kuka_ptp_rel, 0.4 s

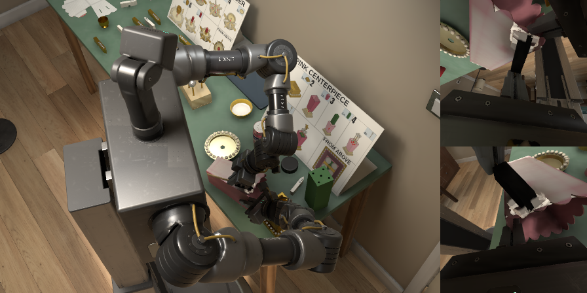R joints 57 -1 -129 71 -8 23 -139, 281 123 46, -47 68 -56, 82 58 0, 2. L joints 75 10 -123 110 -69 6 -15, 251 159 136, -49 21 -85, -41 -91 1, 3. Torso joints 925. Base. Camera 91 -679 1565, 9 56 -82, 97 -24 -6

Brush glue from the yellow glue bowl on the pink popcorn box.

R: PTP_REL {A1 0.01, A2 0.00, A3 0.01, A4 0.05, A5 -0.01, A6 -0.05, A7 0.01}
R: GRIP(0.4)
L: PTP_REL {A1 0.21, A2 1.98, A3 -1.98, A4 3.73, A5 -2.34, A6 1.77, A7 -1.40}
L: GRIP(0.4)
